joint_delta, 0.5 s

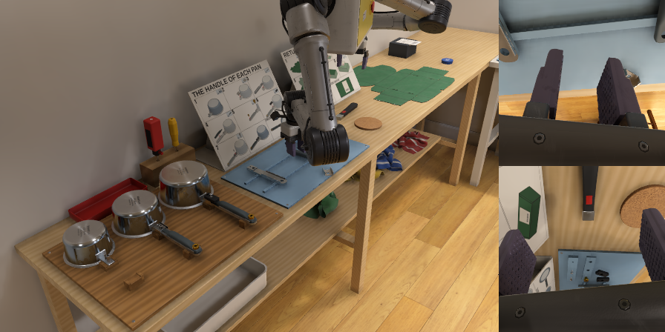R joints -67 18 46 133 57 -84 -105, 29 -464 182, 1 14 -99, -100 6 0, 94. L joints -24 33 -53 133 -2 -93 23, 87 135 82, 0 0 -100, -60 -80 0, 33. Torso joints 591. Base. Camera -321 1497 865, 34 -79 -51, -93 -37 -4

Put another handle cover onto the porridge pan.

R500500500500501500500500 L536324374393387431462500 B500500500
